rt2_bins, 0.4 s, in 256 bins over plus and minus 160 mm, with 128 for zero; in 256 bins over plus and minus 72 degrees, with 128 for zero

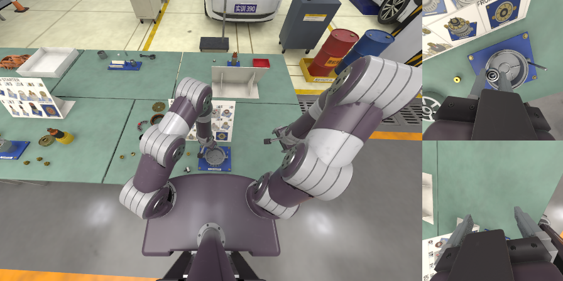R 342 -352 280, 33 -19 -92, -90 -37 -24, 94. L 382 10 129, 18 -9 -98, -56 -83 -2, 30. Base. Head 0 62. Camera 7 -2 918, 47 0 -88, 0 -100 0

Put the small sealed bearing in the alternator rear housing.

0 128 128 128 128 128 128 0 109 103 103 131 136 118 255 128 128 128 128 128
